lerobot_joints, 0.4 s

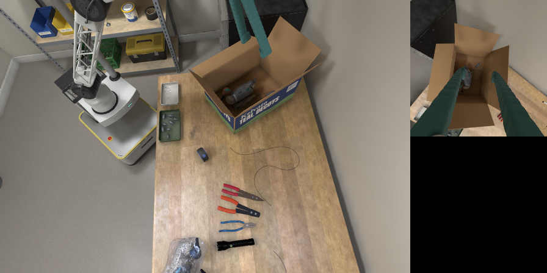R joints -34 32 44 0 85 -40, 917 578 1178, 28 19 -94, 93 -29 22, 115. Torso joints 192. Camera 1288 -46 1891, -33 22 -92, 74 66 -10
{"j1.pos": -34.0, "j2.pos": 31.7, "j3.pos": 43.6, "j4.pos": 0.1, "j5.pos": 85.1, "j6.pos": -40.4, "grip.pos": 60, "t1.pos": 192.1}

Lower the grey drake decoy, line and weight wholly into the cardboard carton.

{"done": true}
